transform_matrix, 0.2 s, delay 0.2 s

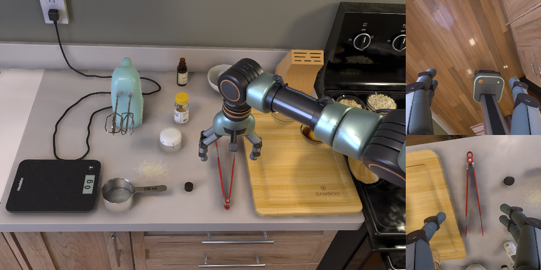R 470 -519 78, 3 -6 -100, 89 45 0, 98, tips 0 -60 146, 12 56 147, -12 56 147. L 545 237 144, 0 0 -100, 0 -100 0, 126, tips 0 75 145, 12 -74 147, -12 -74 147. Camera 262 102 832, 28 -62 -73, -88 -47 6
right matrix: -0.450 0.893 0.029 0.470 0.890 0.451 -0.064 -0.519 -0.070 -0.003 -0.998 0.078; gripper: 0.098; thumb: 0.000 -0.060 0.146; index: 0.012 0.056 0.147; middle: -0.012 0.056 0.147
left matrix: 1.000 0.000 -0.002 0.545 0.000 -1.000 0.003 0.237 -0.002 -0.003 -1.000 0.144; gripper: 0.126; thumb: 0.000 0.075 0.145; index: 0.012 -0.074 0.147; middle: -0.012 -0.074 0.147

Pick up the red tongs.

right matrix: -0.450 0.893 0.035 0.471 0.890 0.451 -0.069 -0.520 -0.078 0.000 -0.997 0.071; gripper: 0.073; thumb: 0.000 -0.049 0.146; index: 0.012 0.038 0.147; middle: -0.012 0.038 0.147
left matrix: 1.000 0.000 -0.001 0.545 0.000 -1.000 0.002 0.237 -0.001 -0.002 -1.000 0.144
